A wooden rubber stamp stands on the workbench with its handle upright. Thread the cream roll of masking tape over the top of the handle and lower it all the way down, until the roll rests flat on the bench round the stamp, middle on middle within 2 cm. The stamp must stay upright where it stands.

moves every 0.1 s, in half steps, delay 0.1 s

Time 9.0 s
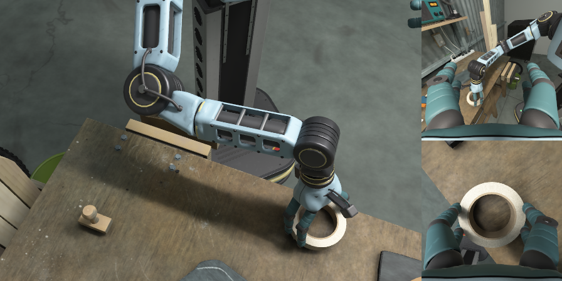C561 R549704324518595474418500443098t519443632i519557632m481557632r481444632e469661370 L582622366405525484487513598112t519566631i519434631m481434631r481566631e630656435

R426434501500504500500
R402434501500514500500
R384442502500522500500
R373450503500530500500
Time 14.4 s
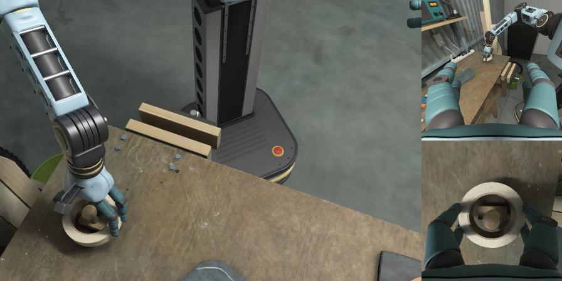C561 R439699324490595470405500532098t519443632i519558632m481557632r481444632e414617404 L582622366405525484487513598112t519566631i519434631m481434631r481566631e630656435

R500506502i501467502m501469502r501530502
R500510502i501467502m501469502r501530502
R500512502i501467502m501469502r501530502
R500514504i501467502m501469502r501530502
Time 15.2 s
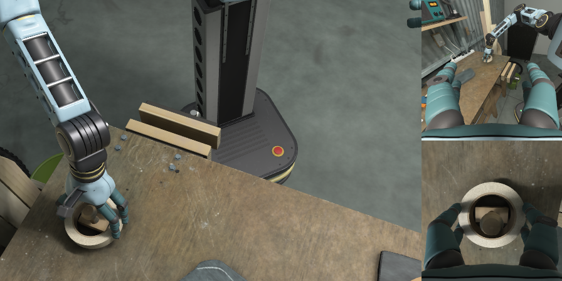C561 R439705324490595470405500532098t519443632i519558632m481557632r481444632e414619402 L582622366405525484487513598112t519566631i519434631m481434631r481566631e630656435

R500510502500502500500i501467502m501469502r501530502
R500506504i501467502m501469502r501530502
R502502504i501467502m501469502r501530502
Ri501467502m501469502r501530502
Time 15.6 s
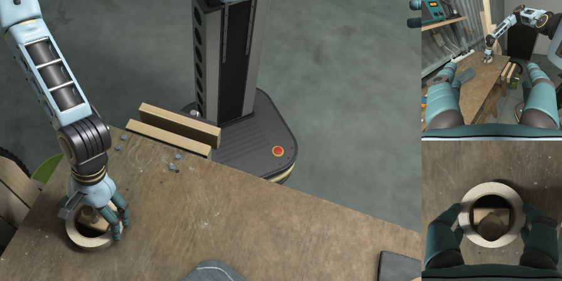C561 R439706324490595470406500533098t519443632i519558632m481557632r481444632e414620402 L582622366405525484487513598112t519566631i519434631m481434631r481566631e630656435

Ri501467502m501469502r501530502
Ri501467502m501469502r501530502
Ri501467502m501469502r501530502
Rt499515502i501475502m501477502r501522502
R500500502t500505501i500492502m500492502r500507502
Rt500499500i500501500m500501500r500499500
Rt500497500i500503500m500503500r500497500
Rt500495500i500505500m500505500r500496500
Rt500492499i500508499m500508499r500492499
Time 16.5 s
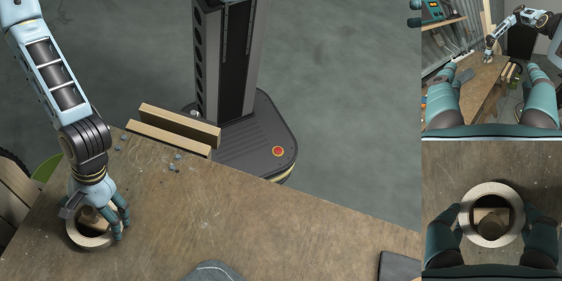C561 R439706324490595470406500533104t519440632i519561632m481560632r481440632e414620402 L582622366405525484487513598112t519566631i519434631m481434631r481566631e630656435

Ri500506499r500492499
Rr500495499
R502496502t500495497i500505497m500505497r500494497
R502488502t500492495i500508495m500508495r500492495
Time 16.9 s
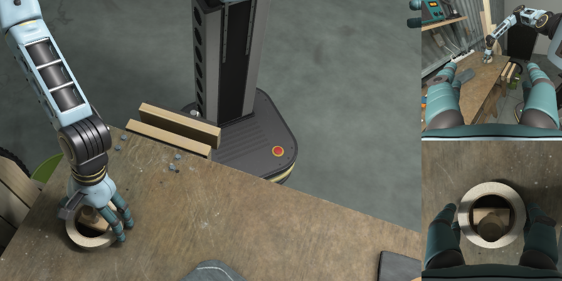C561 R439707324490595470406500533112t519433631i519567631m481567631r481433631e414620402 L582622366405525484487513598112t519566631i519434631m481434631r481566631e630656435

R502478502r500493495
R502458504i500505497m500505497
R502438506
R503412512498500500500
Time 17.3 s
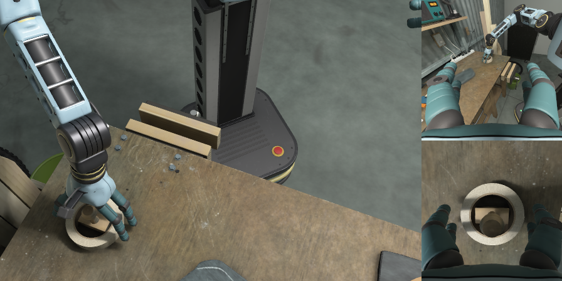C561 R439702324490595470406500533112t519425626i519575626m481574626r481425626e414617403 L582622366405525484487513598112t519566631i519434631m481434631r481566631e630656435

R507394519
R512388535496498502500e497450548
R517392549
R520414560496500502500
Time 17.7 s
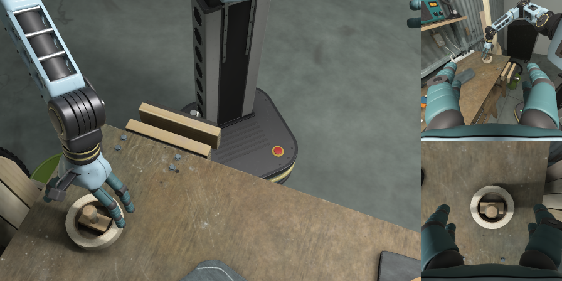C561 R440685327489594468405500532112t519425626i519575626m481575626r481425626e413608412 L582622366405525484487513598112t519566631i519434631m481434631r481566631e630656435

R520438562
R516462551
R511478537500500500500
R507488521
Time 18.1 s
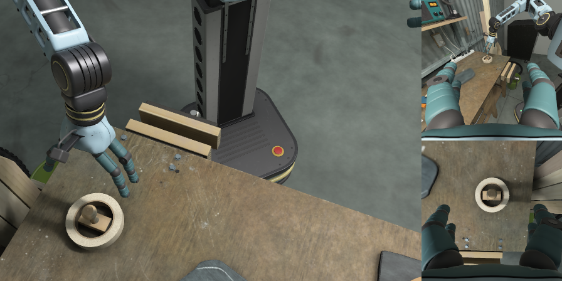C561 R443675336489594466406500533112t519425626i519575626m481575626r481425626e414602420 L582622366405525484487514598112t519566631i519434631m481434631r481566631e630656435

hold
hold
hold
hold
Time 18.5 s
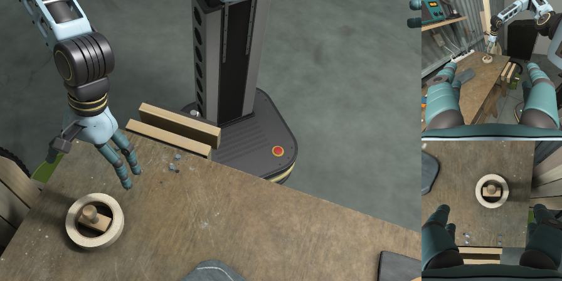C561 R444674338489594467405500533112t519425626i519575626m481575626r481425626e414601421 L582622366405525484487513598112t519566631i519434631m481434631r481566631e630656435

hold
hold
hold
hold
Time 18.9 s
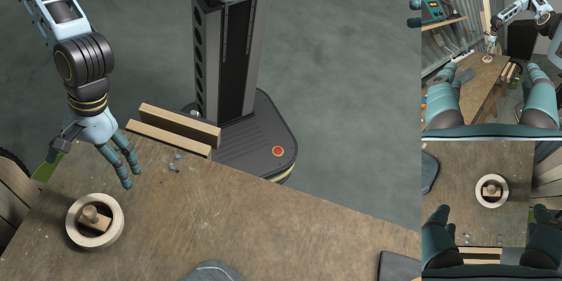C561 R444674338489594467405500533112t519425626i519575626m481575626r481425626e414601421 L582622366405525484487513598112t519566631i519434631m481434631r481566631e630656435

hold
hold
hold
hold
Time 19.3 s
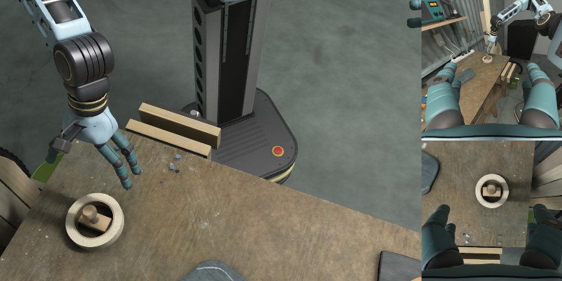C561 R444674338489594467405500533112t519425626i519575626m481575626r481425626e414601421 L582622366405525484487513598112t519566631i519434631m481434631r481566631e630656435

done
